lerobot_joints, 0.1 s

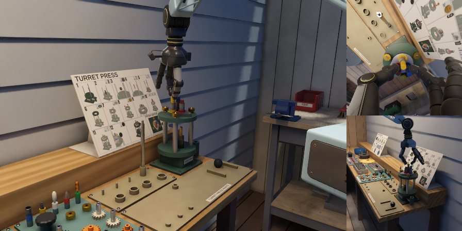R joints -18 53 -28 69 25 59 -1, 917 44 298, 8 -1 -100, 98 -18 8, 25, tips 0 -26 175, 30 107 170, 0 23 178, -30 107 171. Torso joints 702. Camera -99 604 488, 85 -47 -24, -48 -88 2
{"j1.pos": -18.3, "j2.pos": 53.2, "j3.pos": -28.2, "j4.pos": 68.8, "j5.pos": 25.1, "j6.pos": 59.1, "j7.pos": -0.7, "grip.pos": 16, "thumb_x.pos": 0.0, "thumb_y.pos": -25.5, "thumb_z.pos": 175.3, "index_x.pos": 30.3, "index_y.pos": 106.9, "index_z.pos": 169.9, "middle_x.pos": 0.0, "middle_y.pos": 22.8, "middle_z.pos": 177.6, "ring_x.pos": -30.3, "ring_y.pos": 107.0, "ring_z.pos": 171.0, "t1.pos": 702.0}

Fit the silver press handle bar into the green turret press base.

{"j1.pos": -18.3, "j2.pos": 51.9, "j3.pos": -28.2, "j4.pos": 68.2, "j5.pos": 24.3, "j6.pos": 60.8, "j7.pos": -1.1, "grip.pos": 18, "thumb_x.pos": 0.0, "thumb_y.pos": -26.3, "thumb_z.pos": 175.3, "index_x.pos": 30.3, "index_y.pos": 121.1, "index_z.pos": 160.0, "middle_x.pos": 0.0, "middle_y.pos": 24.3, "middle_z.pos": 177.6, "ring_x.pos": -30.3, "ring_y.pos": 118.3, "ring_z.pos": 162.8, "t1.pos": 702.0}
